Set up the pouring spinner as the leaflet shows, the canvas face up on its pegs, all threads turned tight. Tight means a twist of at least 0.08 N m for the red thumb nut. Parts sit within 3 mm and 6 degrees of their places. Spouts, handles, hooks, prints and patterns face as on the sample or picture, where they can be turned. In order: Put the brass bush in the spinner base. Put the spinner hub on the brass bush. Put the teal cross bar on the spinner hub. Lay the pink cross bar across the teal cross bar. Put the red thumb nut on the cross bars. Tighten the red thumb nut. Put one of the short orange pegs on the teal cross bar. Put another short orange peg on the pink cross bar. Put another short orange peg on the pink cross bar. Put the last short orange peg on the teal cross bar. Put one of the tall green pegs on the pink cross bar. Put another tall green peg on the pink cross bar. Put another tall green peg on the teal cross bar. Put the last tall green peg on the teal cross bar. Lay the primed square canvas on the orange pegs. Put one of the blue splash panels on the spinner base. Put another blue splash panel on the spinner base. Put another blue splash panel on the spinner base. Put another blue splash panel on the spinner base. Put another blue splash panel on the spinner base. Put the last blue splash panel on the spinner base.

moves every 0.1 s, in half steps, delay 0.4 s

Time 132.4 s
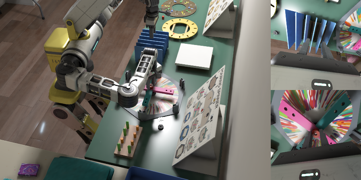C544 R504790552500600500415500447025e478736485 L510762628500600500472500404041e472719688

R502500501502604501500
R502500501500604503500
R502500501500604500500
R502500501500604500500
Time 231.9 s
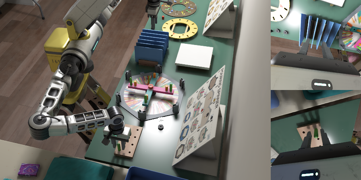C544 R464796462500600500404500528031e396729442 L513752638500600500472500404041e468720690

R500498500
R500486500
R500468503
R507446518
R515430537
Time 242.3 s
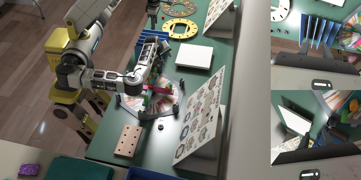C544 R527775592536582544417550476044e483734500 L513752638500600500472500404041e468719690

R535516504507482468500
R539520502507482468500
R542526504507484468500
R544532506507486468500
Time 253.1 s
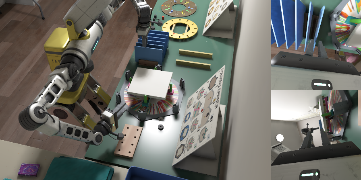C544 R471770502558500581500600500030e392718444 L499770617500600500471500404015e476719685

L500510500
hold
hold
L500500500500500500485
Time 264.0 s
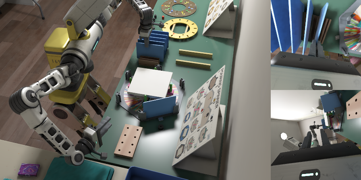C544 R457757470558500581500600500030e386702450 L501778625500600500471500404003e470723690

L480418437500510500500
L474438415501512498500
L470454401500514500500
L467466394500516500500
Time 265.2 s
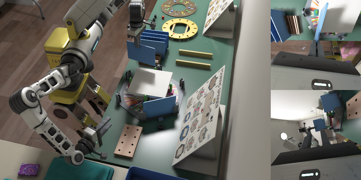C544 R457757470558500581500600500030e386702450 L488748582500600501450501413003e492694656

L468510390498518499500e497498385
L468516390498518499500e492506386
L469524393497516500500e485512391
L474534409497514500500
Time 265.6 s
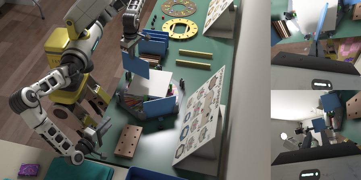C544 R457757470558500581500600500030e386702450 L481748558500600501440501420003e497689631

L481542430498510499500
L492540458498506499500
L499534484
L504522498
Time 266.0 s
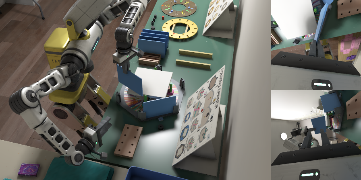C544 R457757470558500581500600500030e386702450 L474752536500600501430500428003e495689607

L502512501
hold
hold
hold
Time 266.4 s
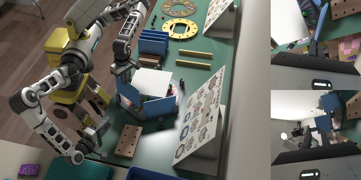C544 R457757470558500581500600500030e386702450 L472760528500600500427500431003e494694596

L502508501
L502518501
L500526500
L500526500
L500522500
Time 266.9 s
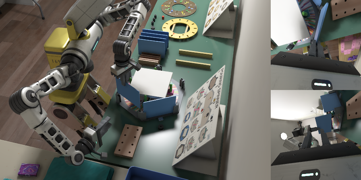C544 R457757470558500581500600500030e386702450 L472761528500600500427500431003e494695596

L500518500
hold
hold
hold
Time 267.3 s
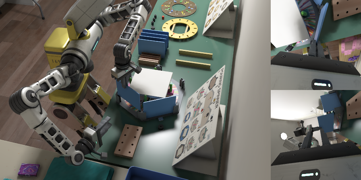C544 R457757470558500581500600500030e386702450 L472766528500600500427500431003e495697595

L500508500e498498499
L500520500e500504497
L500536500e502512494
L500546500e504518491
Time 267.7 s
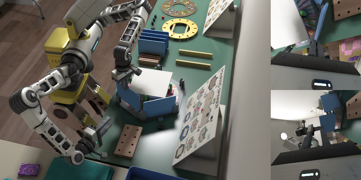C544 R457757470558500581500600500030e386702450 L472768528500600500427500431003e496698595

L500538500e504518491
L500524500e502510494
L500512500e501504498
L500504500500500500513
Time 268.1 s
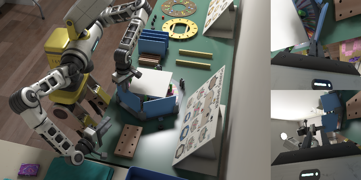C544 R457757470558500581500600500030e386702451 L472774528500600500427500431003e496699594

hold
hold
hold
L503498500
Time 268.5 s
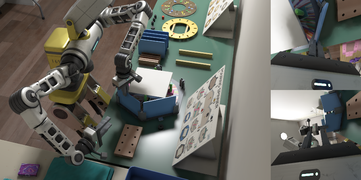C544 R457757470558499581501600500030e386702450 L472778528500600500427500431003e496702592

L503486500
L502470501
L501448508
L504430518500498500500
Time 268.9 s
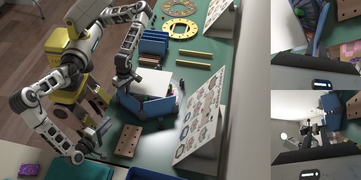C544 R457757470558500581500600500030e386702450 L472779528500600500427500431016e496702592

L513428545500494500500e503460558
L523440573500490500500e510462583
L528456592500486500500e512472600
L529468600502486501500e511482607
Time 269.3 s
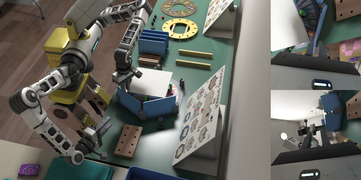C544 R457757470558499581500600500030e386702450 L472770529500600500428500431016e496699594

L531478601502486501500e507492609
L532486603500486500500e501498611
L531492604500484500500
L531494604502484501500
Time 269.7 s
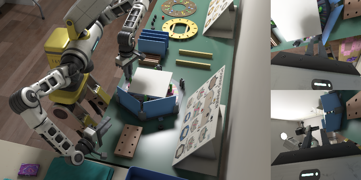C544 R457757470558499581500600500030e386702450 L477759545500600499433500425016e498692611

L531498604502486501500
L532500603503486500500
L531504604503486500500e461528606
L531506604500486500500e453536605
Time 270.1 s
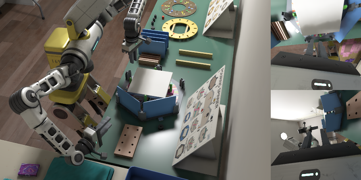C544 R457757470558499581501600500030e386702450 L484756567500600499442499419016e498691635

L532510603500484500500e448544601
L534512604503484500500
L532514603503486500500
L532518603501486498500
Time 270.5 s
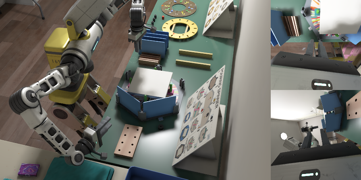C544 R457757470558499581500600500030e386702450 L490756589500600499451500413016e492697659

L531526601500486500500
L530530596502486501500
L526532581503488500500
L521534561503492500500
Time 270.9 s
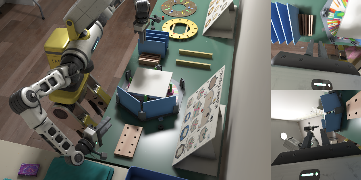C544 R457757470558499581501600500030e386702450 L497759611500600499461499408016e480708679

L512532537
L507526518501498498500
L504516505501498498500
hold
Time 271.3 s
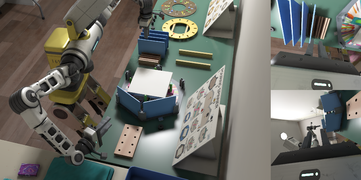C544 R457757470558499581501600500030e386702451 L502765630500600499469499405016e467721691

L500502500
hold
hold
hold
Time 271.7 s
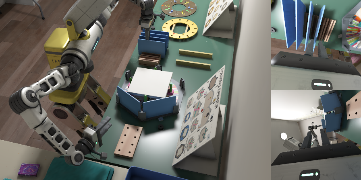C544 R457757470558500581500600500030e386702451 L503770634500600500471500404016e463724693

L501508498
L501516498
L501528498
L501536498
L502532501
L502522501
